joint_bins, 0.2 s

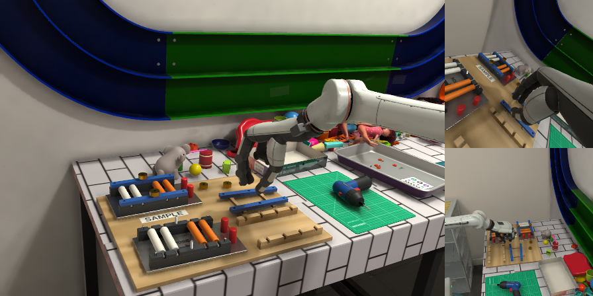R joints 0 -8 102 2 49 -27, 625 67 106, 14 10 -99, 98 15 15, 20, tips 21 46 177, 34 87 178, 9 87 178, -14 57 93, -31 55 85. Torso joints 135. Camera -23 685 539, 73 -58 -37, -60 -80 7

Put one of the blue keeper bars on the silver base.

123 133 121 87 136 174 37 128 128 128 128 128 128 128 128 128 128 128 128 128 128 128 128
